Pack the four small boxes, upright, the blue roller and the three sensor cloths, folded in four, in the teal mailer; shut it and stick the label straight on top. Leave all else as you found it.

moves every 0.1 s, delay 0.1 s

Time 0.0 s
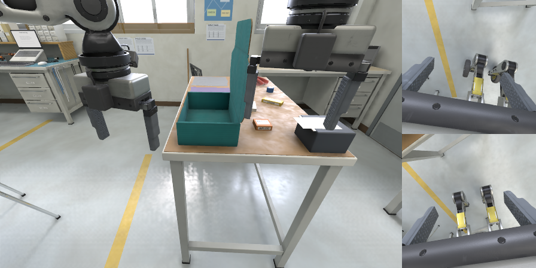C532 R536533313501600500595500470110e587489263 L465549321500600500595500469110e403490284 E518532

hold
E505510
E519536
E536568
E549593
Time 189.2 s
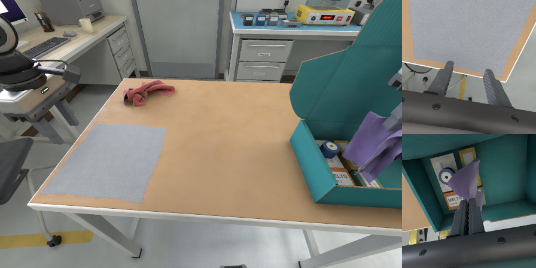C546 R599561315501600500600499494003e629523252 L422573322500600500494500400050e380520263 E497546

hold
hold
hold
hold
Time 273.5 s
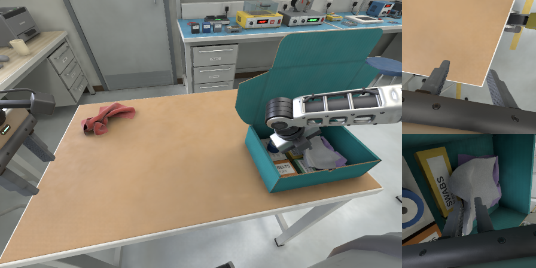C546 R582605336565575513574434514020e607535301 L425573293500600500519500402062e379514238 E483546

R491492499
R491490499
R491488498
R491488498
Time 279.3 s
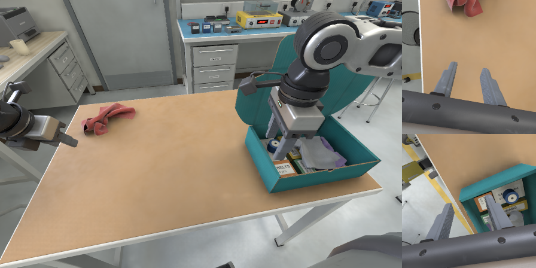C546 R541575313501600500499500600053e611525297 L407591330499591541600501500039e379524244 E483546

R469502495500493500493 L491512521506485501500
R469503495500493500500 L491513520506485500500
R470503495500493501496 L491512519505485500500e509506518
R475502495500494501500 L493509516504487501500e508502514
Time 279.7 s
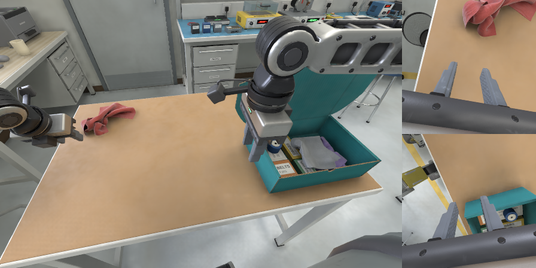C546 R527576311500600500488500599038e599522308 L403597339488588547597501524039e382527251 E483546

R483501497500496500500 L495507511504491501500
R491500498 L497503506
hold
L500500500500500500500
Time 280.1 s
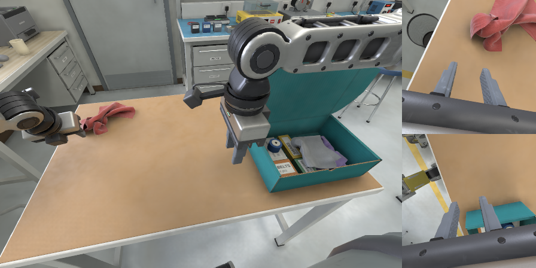C546 R519576309500600500482500598034e591520314 L401600344480585549593500537039e384527255 E483546

hold
hold
hold
L499503503500498500497
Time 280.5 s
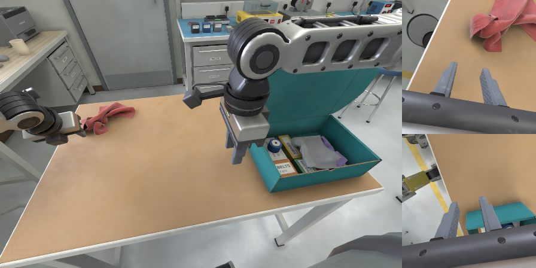C546 R519576309500600500482500598034e591520314 L401600344480585549593500537039e384528255 E483546

L497508508500496500500
L496513513500495500496
L495516516500494500491
L494517516500493500500
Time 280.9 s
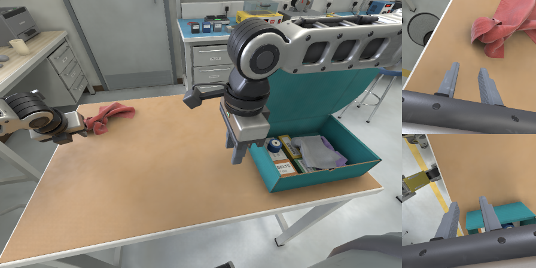C546 R519576309500600500482500598034e591520314 L400603347478585548591500542032e387530259 E483546

L494516516500493500500
L494513515500495500500
L494510514
L494508512
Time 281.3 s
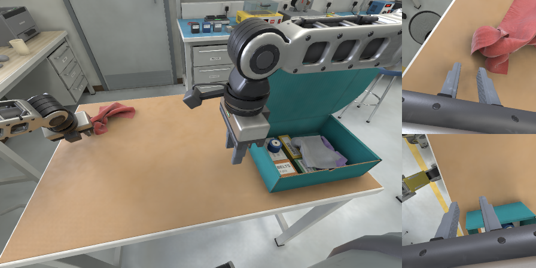C546 R519576309500600500482500598034e591520314 L397610355474585545586500551027e392535266 E483546

L493507511
L494506510
L494504510
L495502510
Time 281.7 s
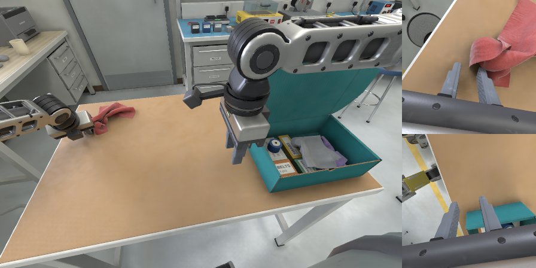C546 R519576309500600500482500598034e591520314 L394613360474585545586500551027e396538270 E483546

L495500509e508500507
L496500507
L497500505
L499501502
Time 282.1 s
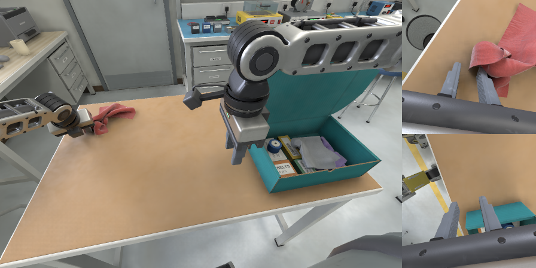C546 R519576309500600500482500598034e591521314 L392614364474585545586500551027e399540272 E483546

hold
hold
L500497499501500501500
L500493498503501502500
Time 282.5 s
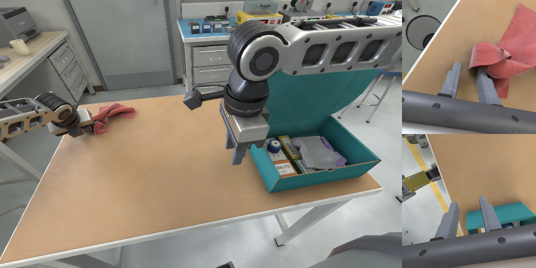C546 R519576309500600500482500598034e591521314 L392614364474585545586500551027e400540273 E483546

L500489498504503502500
L501487498504504502500
L499488502
L496491507501501501500
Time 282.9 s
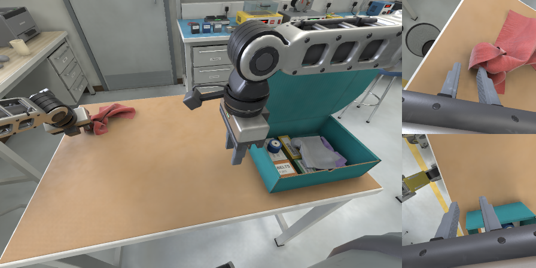C546 R519576309500600500482500598034e591521314 L392610363473582550588500547027e396537270 E483546

L497495509
L498500506
L498505504
L498508504
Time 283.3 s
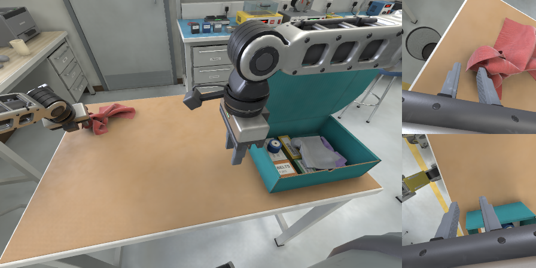C546 R519576309500600500482500598034e591521314 L390608366473581551589500546027e397537271 E483546

L498509504
L498509503
L499507502
L499506501
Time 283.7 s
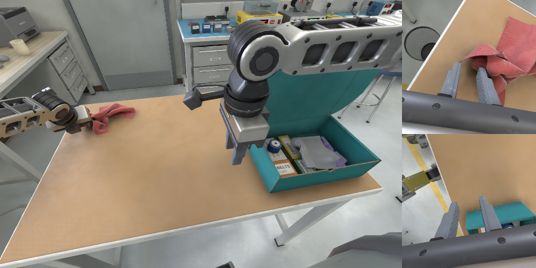C546 R519576309500600500482500598034e591521314 L390612368473581551589500546027e400540272 E483546

hold
hold
hold
L501498498
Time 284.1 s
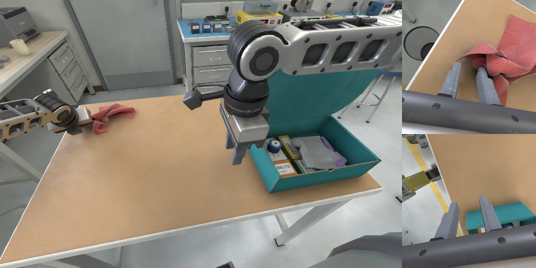C546 R519576309500600500482500598034e591521314 L390613368473581551589500546027e400541273 E483546

L502496495
L502494492
L502492489
L501491488499501499500e488489489
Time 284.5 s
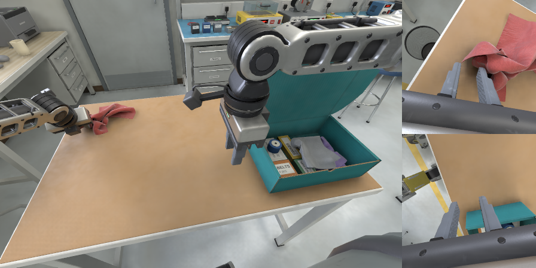C546 R519576309500600500482500598034e591521314 L390611365473581551589500546027e398540271 E483546

L500490487499502499505e488488490
L495490486497505499500e487489487
L490489484495508498507e485491483
L488488484495509497500e485492482
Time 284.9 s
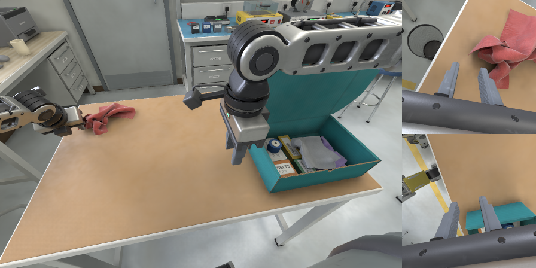C546 R519576309500600500482500598034e591521314 L389606359477583550591501541037e392535266 E483546

L488489484495509498503e487493483
L490490487496508498500e490494487
L494493491497506499500
L497497495498503500500
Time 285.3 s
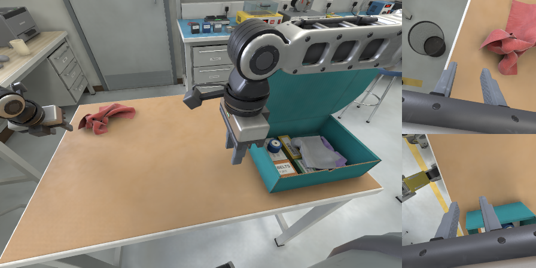C546 R519576309500600500482500598034e591520314 L384601353486587547596500529040e387531259 E483546

L499499499
hold
hold
L506500503499498499500
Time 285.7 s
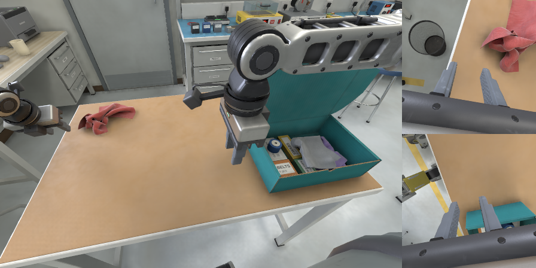C546 R519576309500600500482500598034e591521314 L384601352486588546596500528040e386531258 E483546

L513501506498497499495
L521501510497496499500
L526502512496495499496
L528502513496494499500
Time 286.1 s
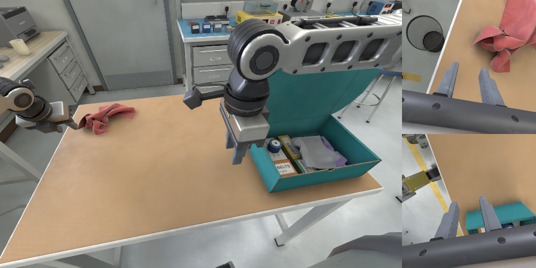C546 R519576309500600500482500598034e591521314 L391601355486589543595500533032e389531262 E483546

L529502512496494498496
L528502512496495498500
L525504513496495499500e525501522
L515509513
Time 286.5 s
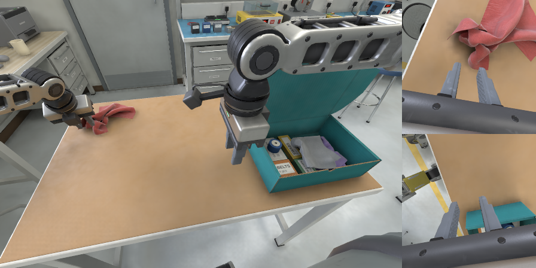C546 R519576309500600500482500598034e591521314 L403602361485592535591500540028e398532272 E483546

L504515511499499500500
L498518510
L498517510
L499513507
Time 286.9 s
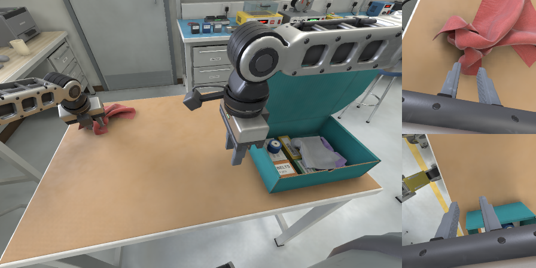C546 R519577309500600500482500598034e591521314 L405609366484593533591500542028e407537278 E483546

L499510504
L499508503
L499508502
L500506502
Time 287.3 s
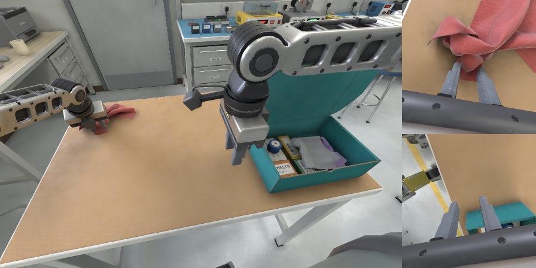C546 R519577309500600500482500598034e591521314 L404614368484593533591500542028e411541280 E483546

L500504501
L500503501
hold
L500500500
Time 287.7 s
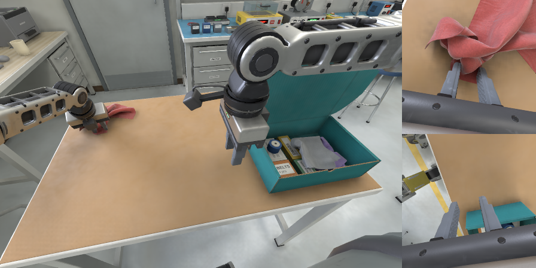C546 R519577309500600500482500598034e591521314 L405616368484593534591500542028e412543281 E483546

hold
hold
L500501500
L500502500
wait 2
L500502500500500500490
L500502500500500500490
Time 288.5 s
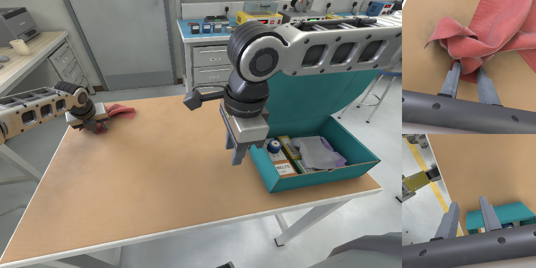C546 R519577309500600500482500598034e591521314 L405616368484593534591500542028e412543281 E483546

hold
L500502499500500500503
L500502499500500500494
L499502500499500500490
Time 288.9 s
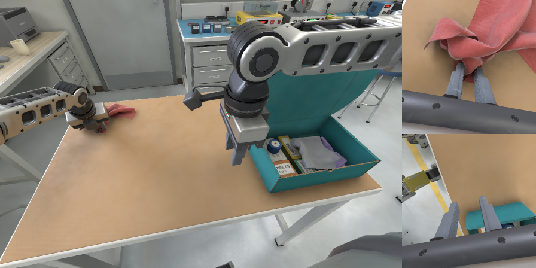C546 R519577309500600500482500598034e591521314 L405616368484593534591500542020e412543281 E483546

hold
L500502499500500500503
hold
L500502500500500500493
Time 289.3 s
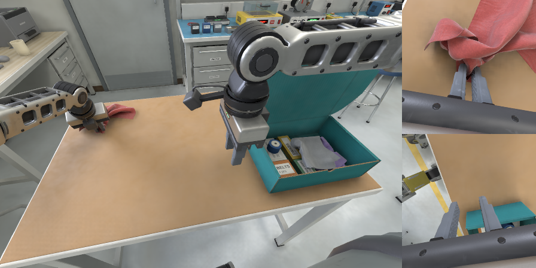C546 R519577309500600500482500598034e591521314 L404616368484593534591500542010e412543281 E483546

L500502500499500500493
L500502499499500499495
hold
L500502500500500500500
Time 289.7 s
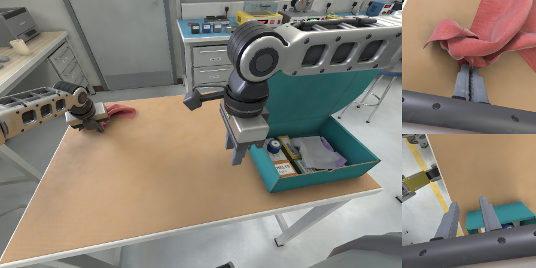C546 R519577309500600500482500598034e591521314 L404616368484593534591500542003e412543281 E483546

hold
hold
L501502499
hold
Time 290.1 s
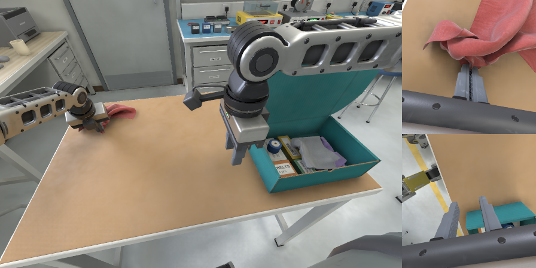C546 R519577309500600500482500598034e591521314 L404616369484593534591500542002e412543281 E483546

hold
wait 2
L500500499
L500497498
L500493497
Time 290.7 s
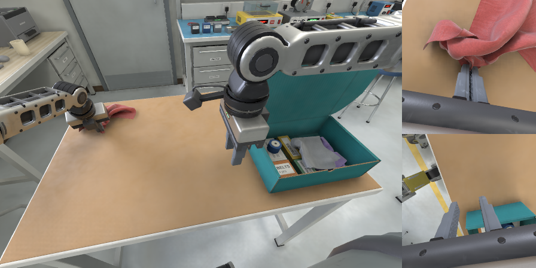C546 R519577309500600500482500598034e591521314 L405615368484593534591500542002e412543281 E483546

L501490496
L501489496
L501489495
L503489491
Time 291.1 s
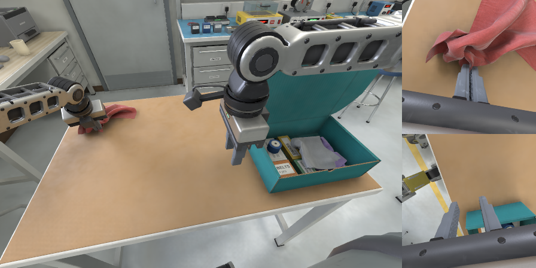C546 R519577309500600500482500598034e591521314 L405612367484593534591500542002e408540279 E483546

L504488488e485485491
L505488486e485484490
L505488486e486486489
L505489486
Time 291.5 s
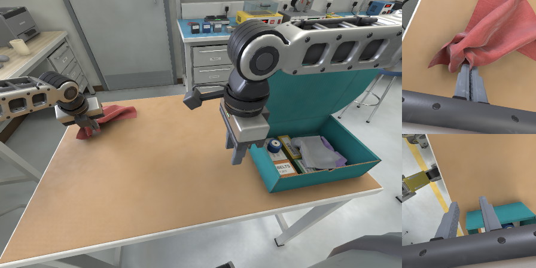C546 R519576309500600500482500598034e591521314 L407605361484593534591500542002e402534275 E483546

L505489486
L505489485
L506489486
L505492488
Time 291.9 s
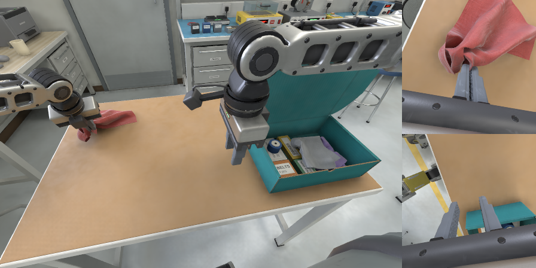C546 R519576309500600500482500598034e591521314 L409601354484593534591500542002e397529271 E483546

L502494492
L501497496
hold
hold
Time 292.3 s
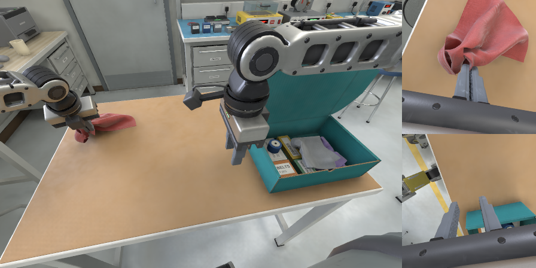C546 R519576309500600500482500598034e591521314 L410599351484593534591500542002e394527268 E483546

hold
hold
hold
hold
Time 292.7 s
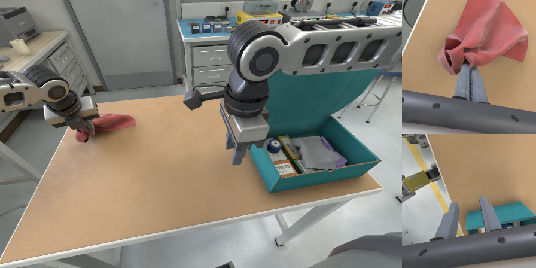C546 R519576309500600500482500598034e591521314 L410598351484593533591500542002e394527268 E483546

hold
hold
L504495497500502500500
L508489493500503500500
